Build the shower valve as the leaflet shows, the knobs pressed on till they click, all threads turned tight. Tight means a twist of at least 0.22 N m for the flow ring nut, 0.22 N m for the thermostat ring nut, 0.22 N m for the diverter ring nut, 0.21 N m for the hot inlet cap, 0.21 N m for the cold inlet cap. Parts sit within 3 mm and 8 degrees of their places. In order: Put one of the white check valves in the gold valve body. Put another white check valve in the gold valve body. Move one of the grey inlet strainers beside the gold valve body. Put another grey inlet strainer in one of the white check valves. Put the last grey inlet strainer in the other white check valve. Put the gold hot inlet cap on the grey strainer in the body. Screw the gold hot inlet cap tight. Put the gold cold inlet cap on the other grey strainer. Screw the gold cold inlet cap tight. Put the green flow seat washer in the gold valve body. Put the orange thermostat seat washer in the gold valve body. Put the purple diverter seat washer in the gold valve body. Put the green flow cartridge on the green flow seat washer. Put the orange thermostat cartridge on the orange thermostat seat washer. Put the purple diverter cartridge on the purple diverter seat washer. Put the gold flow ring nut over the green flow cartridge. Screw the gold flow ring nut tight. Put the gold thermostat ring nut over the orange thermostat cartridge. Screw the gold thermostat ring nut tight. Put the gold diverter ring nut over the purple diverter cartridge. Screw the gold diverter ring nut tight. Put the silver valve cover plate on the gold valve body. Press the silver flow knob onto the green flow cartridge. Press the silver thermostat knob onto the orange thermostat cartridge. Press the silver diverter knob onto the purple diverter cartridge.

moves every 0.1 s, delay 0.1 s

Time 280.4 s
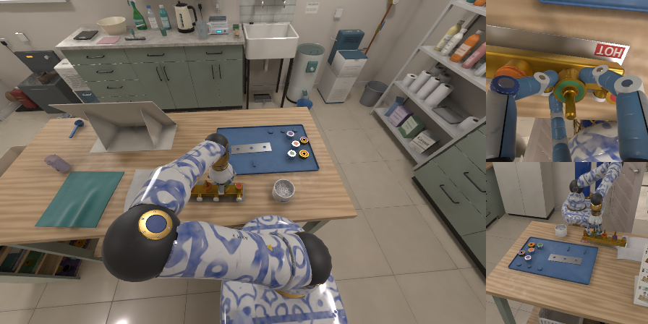C554 R483664342499600501592501461031t500480644i522512646m475497643e469568268 E496554

Rt500504498i486496494m512503497
Rt500501499i494499498m504501499
R503500498499499500500t500499500i499500500m499498499
R502500498499498500500t500499500i500501500m499499500
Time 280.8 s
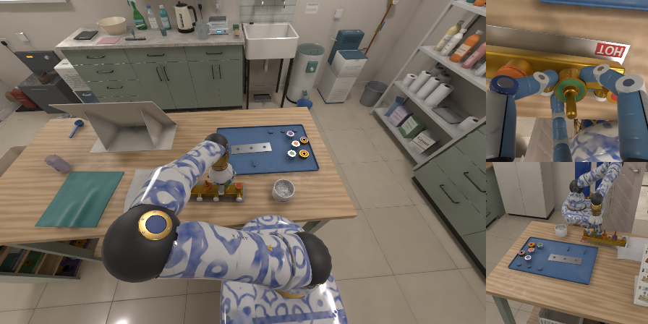C554 R483664342499600500592501461034t500478644i524512646m474498643e469568269 E496554

R502499499500498500500t500499500i500502500m498501500
R501493499t500499500i501502500m498502500
R502487500500498500500t500494500i504503500m495507501
R508481503500494500500t500488501i508505500m494513502
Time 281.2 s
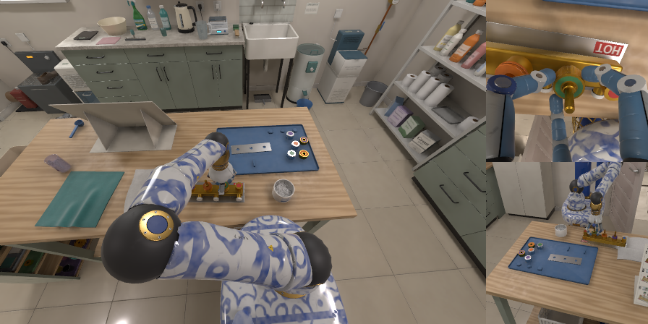C554 R484662342499600500593501463038t500476645i525514646m472499643e470567268 E496554

R518479509500488500500t500487501i506504500m495513502
R534484518500480499500t500493501m498512502
R549491526500472499500t500498501m500508502
R555496529500469500500e523483544
